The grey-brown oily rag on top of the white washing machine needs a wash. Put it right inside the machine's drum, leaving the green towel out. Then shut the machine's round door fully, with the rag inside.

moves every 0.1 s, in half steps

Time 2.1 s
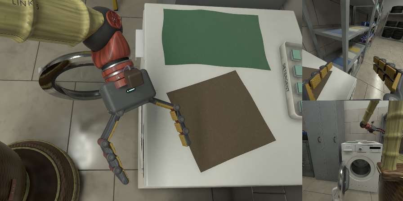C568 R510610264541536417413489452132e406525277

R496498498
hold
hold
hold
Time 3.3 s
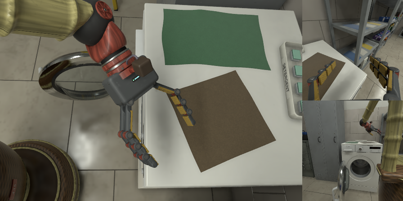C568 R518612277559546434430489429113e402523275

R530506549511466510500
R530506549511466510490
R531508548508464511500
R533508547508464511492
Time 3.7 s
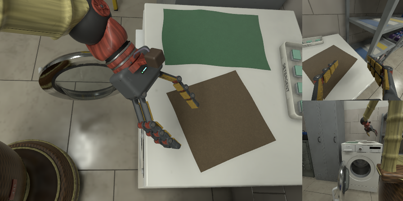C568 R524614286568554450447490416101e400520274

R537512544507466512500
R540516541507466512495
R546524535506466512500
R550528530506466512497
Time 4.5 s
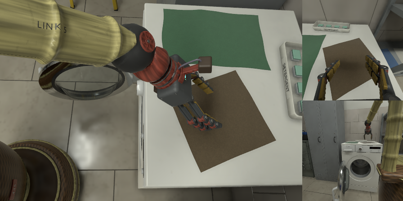C568 R547628300571570491497490401090e416522272

R546534497502480505500
R527520495501488503500
R511506496
hold
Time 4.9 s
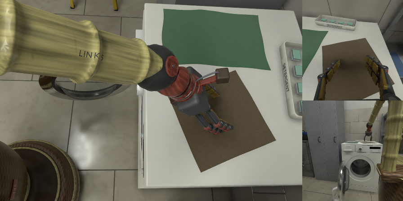C568 R554634300569572498508490401090e423524272

hold
hold
hold
hold
R495496497
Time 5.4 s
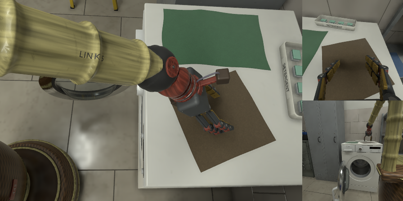C568 R555634300569572499508491401090e424524272

R495494497
hold
hold
hold
hold
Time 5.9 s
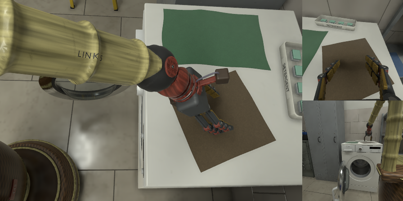C568 R554634300569572499508491401090e423524272

R499500497
R502504496
R504506495
R504506495
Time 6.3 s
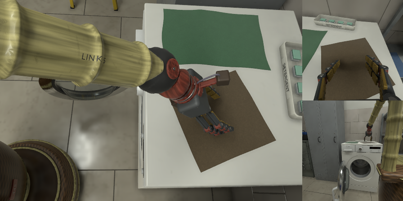C568 R555635300569572499508491401090e424525272

R504506497
R504504497
R505504498
R504506497
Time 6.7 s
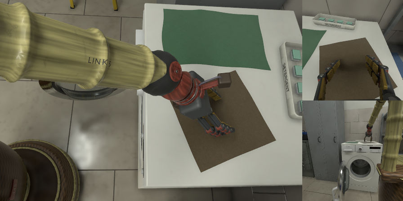C568 R557637299569572499508491401090e426526272

R501508498502500501500
R498508499
R498508499
R496508498
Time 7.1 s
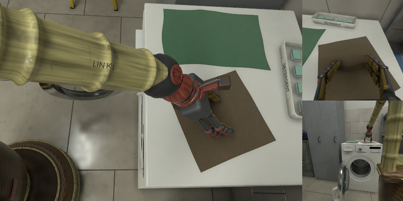C568 R557639299569572499508491401090e427528272

R496508498
R498496499
hold
hold
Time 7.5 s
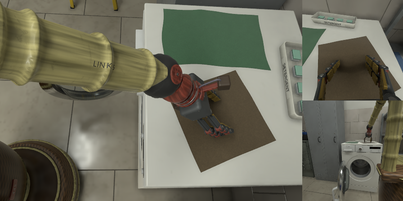C568 R557639300569572499508491401090e427528272

R497496496
hold
hold
R496500498
R496504498
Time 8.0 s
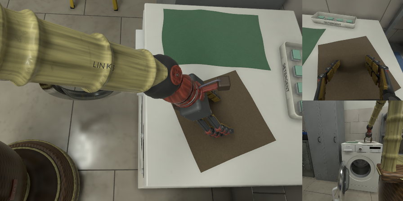C568 R557639299569572499508491401090e427528272

hold
hold
hold
R496504498500500500500
R496506498
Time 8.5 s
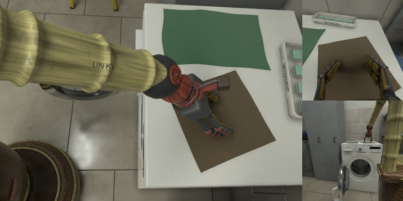C568 R557639299569572499508491401090e427528272

hold
R497506496500500500492
R496508498500498500500
R496508498499496502490
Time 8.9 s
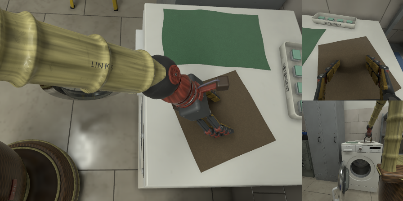C568 R557639300570571499508491401090e427529272

R497506496499496502500
R497506496499496502490
R496508498497496501490
R496510498497494501490
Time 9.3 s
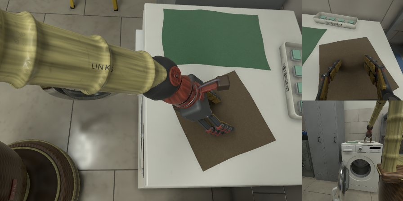C568 R557639300570572500511490401077e427528272

R495510497497494501490
R495510496497496501490
R497510496496496503490
R497508496496496503490
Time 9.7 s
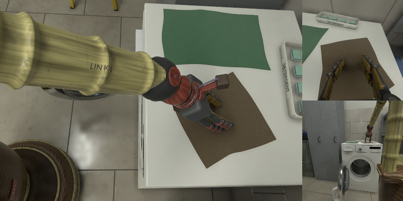C568 R557639300570571501514488402060e427528272

R497508496497496501490
R495508496497498501490
R495508497497498501490
R495508497496496503490
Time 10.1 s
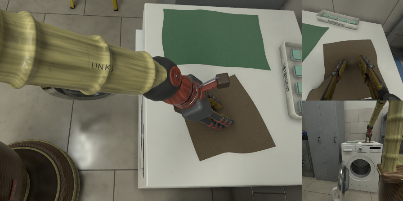C568 R557638299570571501516485402044e427528272

R495508497496496503490
R496508498497496501490
R496508500496494500490
R496508498495494502490
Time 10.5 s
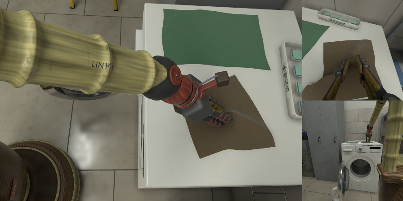C568 R557638299570571500519481404026e427527272

R496508498492492503490
R496506498490490502490
R495506497488488501491
R495506497489488499493
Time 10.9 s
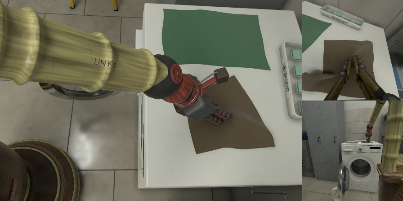C568 R557639299570572499526474407009e428527272

R495506497493492501495
hold
hold
R496506498500500500500
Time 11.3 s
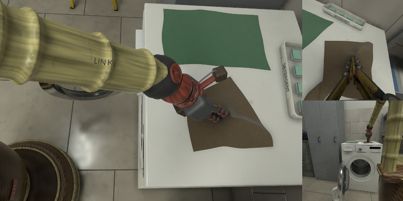C568 R557639299570572499529471409000e428526272

hold
hold
hold
hold
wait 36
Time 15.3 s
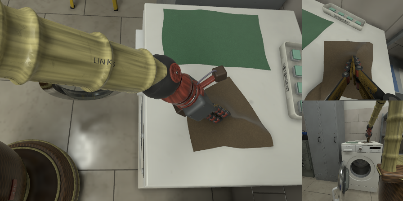C568 R557639299570571499529470409000e428527273

R495490497502504501540
R493482497504510500540
R494472499507518499540
R493470501509526500540
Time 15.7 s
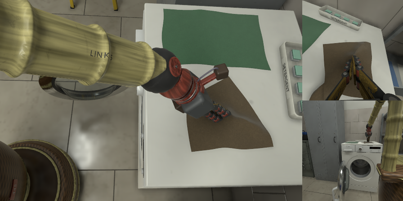C568 R556636299570572495520474406004e426525273

R496474503512532499540
R498488504514534498540
R500494504514536498540
R500494504512536497540
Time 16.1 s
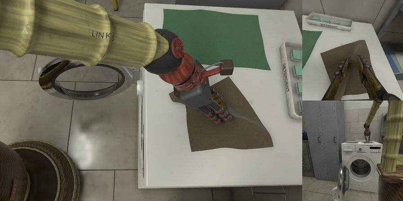C568 R557633300568572485495483402037e426526276

R500494504512534497540
R498494504511530496540
R499494502508522497539
R497496501505512498500
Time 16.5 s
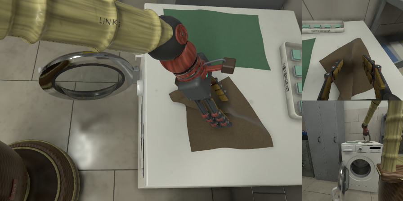C568 R556633301565572477476490403073e428529280

R498496499503506499500
hold
R498496499
hold
hold
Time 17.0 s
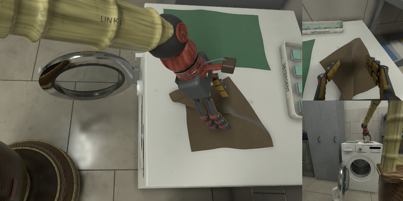C568 R557633302565572476475491404090e428529280

hold
hold
R497494496
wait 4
R499500497
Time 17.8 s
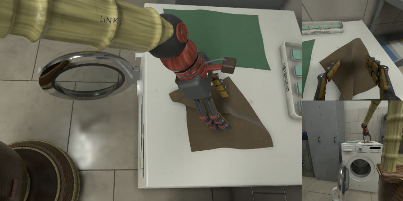C568 R557633301565572476475491404090e428529280

R501504498
R501508498
R501508498
R499508497
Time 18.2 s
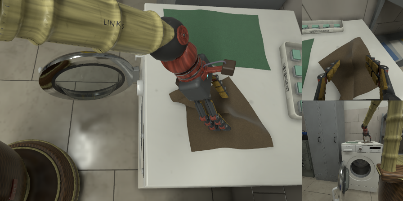C568 R557635301565572476475491404090e429530280

R500508496
R500508496
R499508497
R498508499
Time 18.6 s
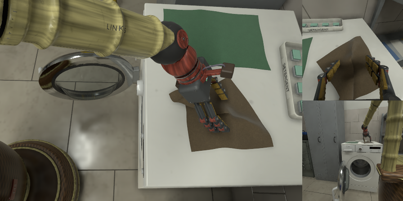C568 R558638301565572476475491404090e430531281

R498508499
R498506499
R498506499
R498506499
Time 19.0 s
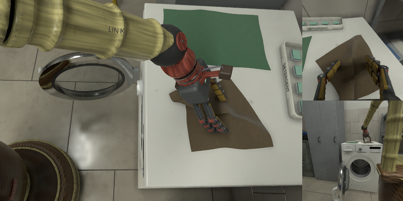C568 R558640301565572477475491404090e430532281

R497510496
R497496496
hold
hold
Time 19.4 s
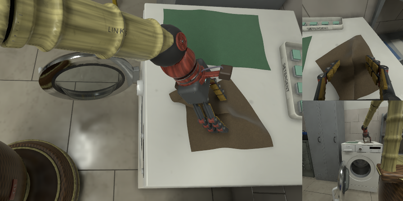C568 R558639301565572477475491404090e430532281

hold
hold
hold
R499500497
R497504496
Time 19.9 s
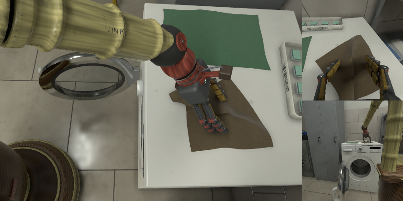C568 R558639301565572477475491404090e430532281

hold
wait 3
R497506496
hold
hold
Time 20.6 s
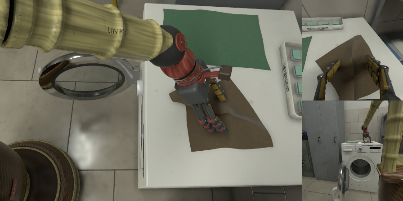C568 R558640301566572477475492404090e430533281

R497506496500498500491
hold
R497508496499496502490
R496508498499494502500
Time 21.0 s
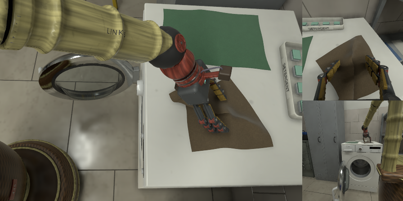C568 R558640301566572478476492403090e430533281

R496508498499494502500
R497508496499496502490
R497510496499496502490
R495510496499496502490
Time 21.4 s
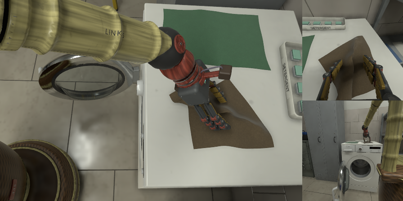C568 R558639302567572479480490402072e430532280

R495510496499496502490
R495510496496496503490
R497510496496496503490
R497510496497498501490
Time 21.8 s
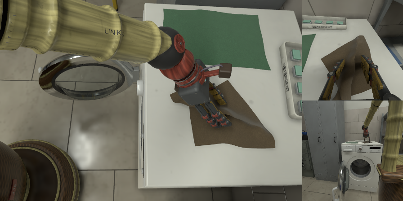C568 R558639302567571480483488402056e430532280

R494510493497498501490
R495508496498496504490
R495508496498496504490
R497508496496496503490
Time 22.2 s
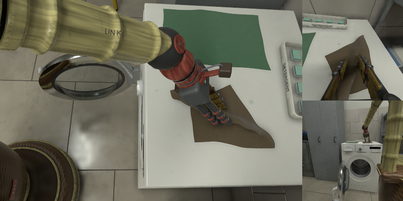C568 R558639301567571479486485402039e430531280

R496508498496494503490
R496508498496494503490
R495508496495494502490
R495506496492490503490
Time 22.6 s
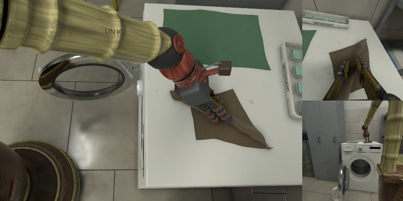C568 R558639301567571479490480403022e430531280

R495506497489488504490
R495506496488488506490
R497506496491490505493
R497506496496496503494
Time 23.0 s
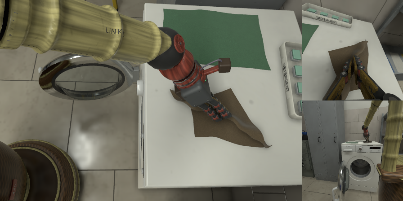C568 R558639301567571478499472404005e430531280

hold
hold
hold
hold
R496488498
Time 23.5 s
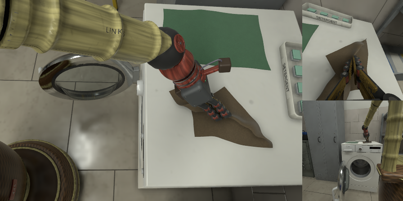C568 R558639301567571478498472404003e430531280

R494476499
R491446500
R482420500
R471400502
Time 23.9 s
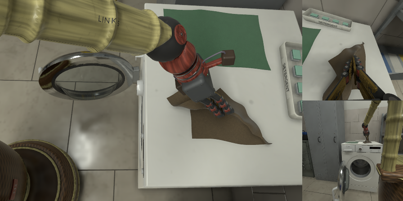C568 R557632301567571478498472404003e426525279

R456400504503502499500
R439408507503504499500
R425418509504506500500
R414428508504506500500
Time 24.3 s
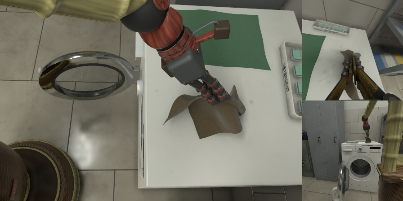C568 R546613302567571479497474403002e413514276

R410434508504506500500
R415442506504506500500
R426448507504506500500
R445464505
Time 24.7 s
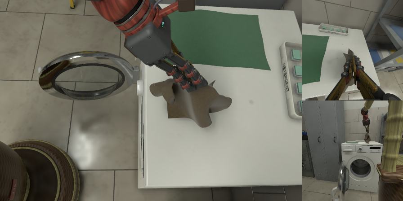C568 R527599305567571479493478403002e397505271

R463476503502504501500
hold
R494494499
hold
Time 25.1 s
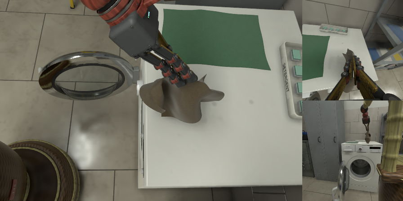C568 R523596306567571478491479403002e394504270

hold
hold
hold
hold
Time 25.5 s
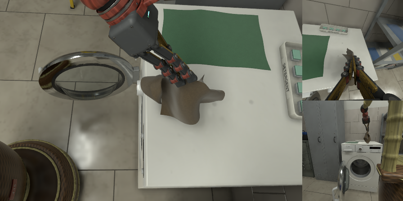C568 R522596306566572478491479403002e394503270

hold
hold
hold
hold
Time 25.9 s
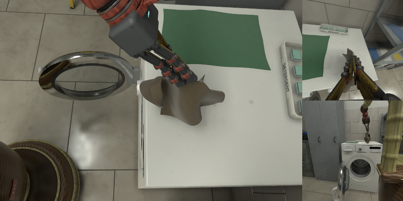C568 R522596306566572478491479403002e394503270

hold
hold
hold
hold
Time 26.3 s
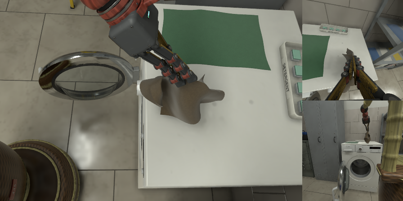C568 R522596306566572478491479403002e394503270

hold
hold
hold
hold
